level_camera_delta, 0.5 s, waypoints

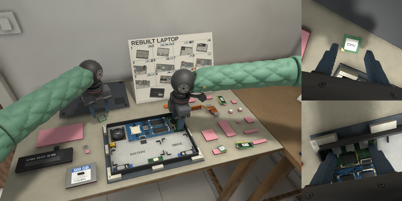R 118 603 550, 0 100 1, 24 1 -97, 59. L -215 594 591, 1 100 0, 87 -1 49, 48. Camera 635, 1 66 75, 100 -1 0

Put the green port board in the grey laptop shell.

R500501500500500500515 L500500500
